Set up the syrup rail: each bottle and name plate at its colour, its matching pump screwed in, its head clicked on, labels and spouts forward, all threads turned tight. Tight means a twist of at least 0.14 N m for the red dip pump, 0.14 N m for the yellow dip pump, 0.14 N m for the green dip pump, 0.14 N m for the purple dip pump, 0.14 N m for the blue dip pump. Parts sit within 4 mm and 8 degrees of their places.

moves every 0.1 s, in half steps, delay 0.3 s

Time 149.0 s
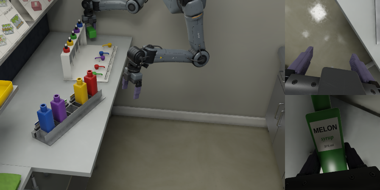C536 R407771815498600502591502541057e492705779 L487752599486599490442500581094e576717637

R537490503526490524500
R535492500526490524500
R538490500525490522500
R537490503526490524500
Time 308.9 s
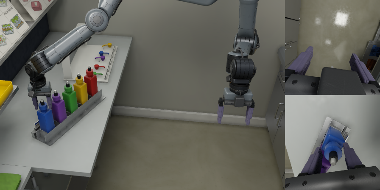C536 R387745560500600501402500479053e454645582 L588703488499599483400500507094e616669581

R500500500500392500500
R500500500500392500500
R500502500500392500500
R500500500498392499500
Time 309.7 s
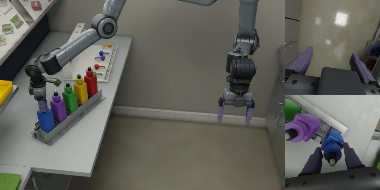C536 R386744560500600501531500405053e460656595 L588703488499599483400500507094e616669581

R500500500500392500500
R498500499498392499500
R500500500498392499500
R500500500498392499500
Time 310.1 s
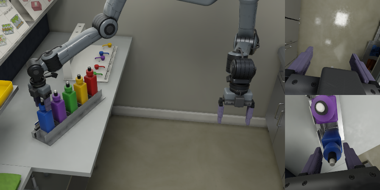C536 R386745560500600501591500458053e459659603 L588703489499599483400500507094e616669581

R500500500498392499500
R498500499498392499500
R498500499500394500500
R500498500500398500500
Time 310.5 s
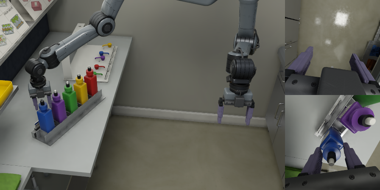C536 R386745560500600501592500539053e455659609 L588703488499599483400500507094e616669581

R500500500499418497500
R500500500499444497500
R500498500500472500500
R502500501500492500500
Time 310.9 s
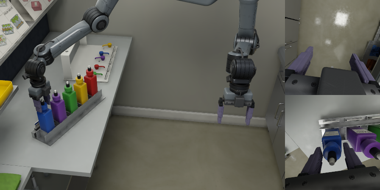C536 R386744560499600501534500594053e448655612 L588703488499599483400500507094e616669581

hold
R498500499500500500460
R500500500500500500460
R500500500500502500460
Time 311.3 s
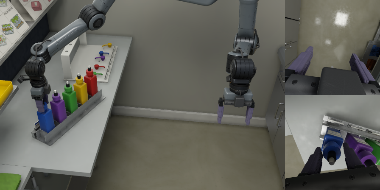C536 R386744560500600500508500600053e445653612 L588703488499599483400500507094e616669581

hold
R500500500500500500500
R500500500500500500460
hold
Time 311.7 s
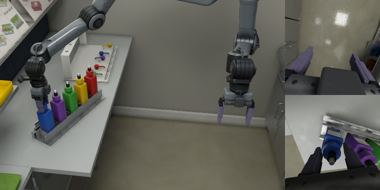C536 R386744560500600500508500600053e445653612 L588703488499599483400500507094e616669581

hold
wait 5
R500500500500530500500e515510499
R500500500500562500500
R500500500500586500500
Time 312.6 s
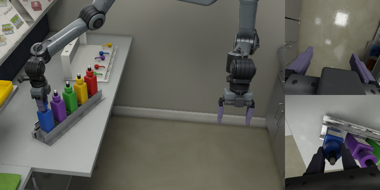C536 R386744560500600500508500600039e445653612 L588703488499599483400500507094e616669581

R500500500500602500500
R500502500500608500500
R500502500500608500500
R499500502500608500500
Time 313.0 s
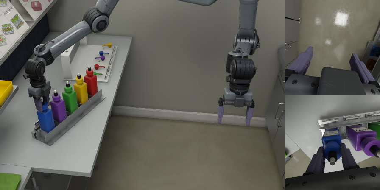C536 R386744560500600500556500583039e449656611 L588703488499599483400500507094e616669581

R501502503500606500500
R502502501502606501500
R500502500502608501500
R502502501502608501500e514496467
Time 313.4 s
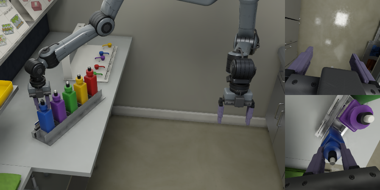C536 R386745560500600500599500514039e456659608 L588703488499598483400500507094e616669581

R502502501502608501500
R502502501502608501500
R501502503501608498500
R501502503501608498500
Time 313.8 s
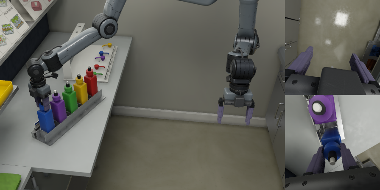C536 R386745560500600500577500436039e460659602 L588703488499598483400500507094e616668581

R502502501502608501500
R502502501502608501500
R502502501501606498500
R502502501501608498500
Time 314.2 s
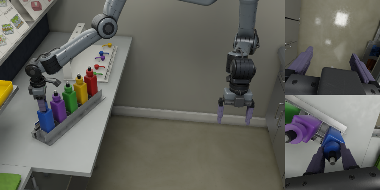C536 R386745560500600499504499400039e460656595 L588703488499598483400500507094e616668581

R503502499502608501500
R503502499500608500500
R502502501501608498500
R500502500501608498500
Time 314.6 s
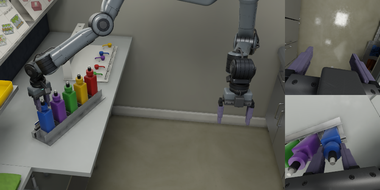C536 R386745560500600500429500429039e457650587 L588703488499598483400500507094e616668581

R503502499500608500500
R502502501500608500500
R500502500500608500500
R500502500501608498500
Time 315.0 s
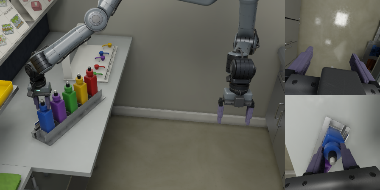C536 R386745560500600500400500505039e453644582 L588703488499598483400500507094e616668581

R500502500500608500500
R500502500500608500500
R499502502498608499500
R499502502498610499500
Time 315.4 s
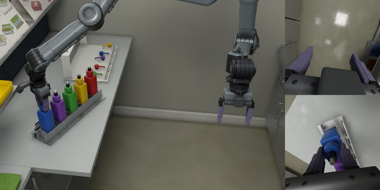C536 R386745560500600501436499577039e449639580 L588703488499598483400500507094e616668581

R499502502500608500500
R499500502500588500500
R497500501500560500500
R499500504502532501500
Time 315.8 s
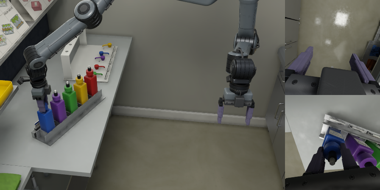C536 R387745559500600500512500599040e446636579 L588703488499599483400500507094e616668581

R499500504500514500500
R499500502500506500500
hold
hold
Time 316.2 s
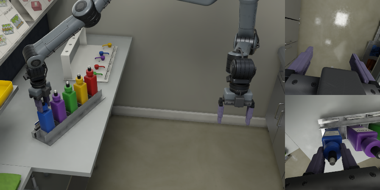C536 R386745559500600500546500589039e444634579 L588703488499598483400500507094e616669581

R499500504500504500513
hold
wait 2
R501496498500498500500
R501470498500482500500
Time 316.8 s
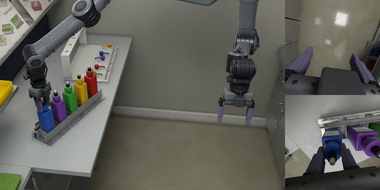C536 R386745560500600500547500588044e444634579 L588703488499598483400500507094e616668581

R500444500500468500500
R500434506501462503500
R504440525503458503496
R511456554503450503500e555524483
